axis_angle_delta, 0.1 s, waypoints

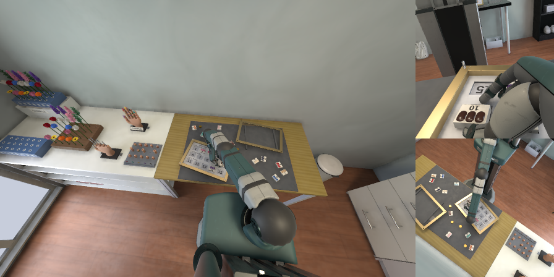R 438 128 34, -28 -72 -64, -93 37 0, 22, tips 16 21 124, 15 72 125, 7 45 62. Base. Camera 11 181 967, 56 6 -83, 11 -99 0

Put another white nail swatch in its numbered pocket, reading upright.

position: 0.0 -0.1 0.0; rotation: -0.73 0.59 -0.36 0.7; gripper: 2.3; thumb: 0.0 -0.1 0.0; index: 0.0 0.2 0.0; middle: 0.0 -0.2 0.7
base: 0.0 0.0 -0.1
